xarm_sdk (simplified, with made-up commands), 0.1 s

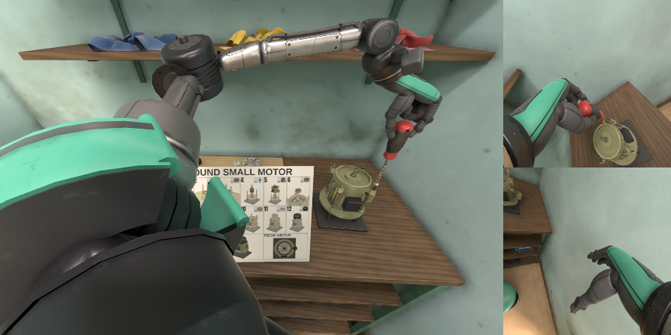R 259 -376 481, 0 0 -100, 99 14 0, 96, tips 15 -12 123, 21 106 124, 4 106 125, -13 107 122, -28 104 102. L 540 195 385, 11 -8 -99, -78 62 -13, 14, tips 15 -26 124, 15 -66 125, 7 -45 63, -10 -43 56, -22 -42 51. Base. Head 57 39. Camera 49 72 587, 42 65 -63, 84 -55 -1
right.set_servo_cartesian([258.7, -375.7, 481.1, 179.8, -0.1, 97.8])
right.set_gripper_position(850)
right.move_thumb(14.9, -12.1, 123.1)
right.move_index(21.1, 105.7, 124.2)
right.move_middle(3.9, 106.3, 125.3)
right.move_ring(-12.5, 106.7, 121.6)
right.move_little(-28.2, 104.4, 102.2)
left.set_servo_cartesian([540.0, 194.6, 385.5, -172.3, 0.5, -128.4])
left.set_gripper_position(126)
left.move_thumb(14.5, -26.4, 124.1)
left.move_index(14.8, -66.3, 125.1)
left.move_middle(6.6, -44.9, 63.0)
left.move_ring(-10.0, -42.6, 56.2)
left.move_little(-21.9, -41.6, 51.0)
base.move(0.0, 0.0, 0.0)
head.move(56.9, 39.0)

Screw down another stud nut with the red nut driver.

right.set_servo_cartesian([259.0, -376.1, 481.0, 179.8, -0.1, 97.8])
left.set_servo_cartesian([540.5, 193.6, 385.7, -175.3, 2.7, -154.1])
left.set_gripper_position(0)
left.move_thumb(19.1, -64.2, 107.2)
left.move_index(22.1, -28.8, 106.9)
left.move_middle(6.5, -45.2, 63.4)
left.move_ring(-10.1, -42.7, 56.0)
left.move_little(-21.5, -41.7, 50.9)
head.move(56.8, 39.0)
